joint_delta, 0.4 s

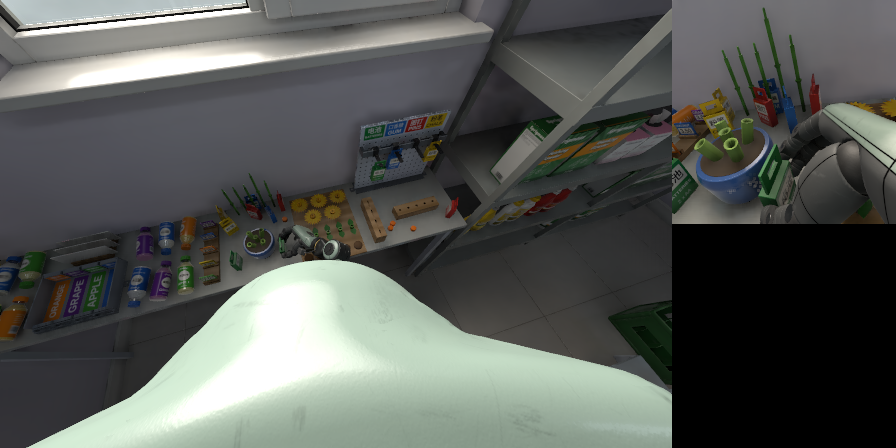R joints 10 -12 107 52 -67 -6, 482 140 876, -5 74 -67, 100 7 0, 46, tips 20 24 148, 30 89 150, 8 89 150, -14 48 76. Torso joints 716. Base. Camera 96 -9 1679, 50 -7 -87, -14 -99 0

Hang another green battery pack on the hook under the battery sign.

R532494564469482570485t500507499i499495499m500495499r500501495 B500500500
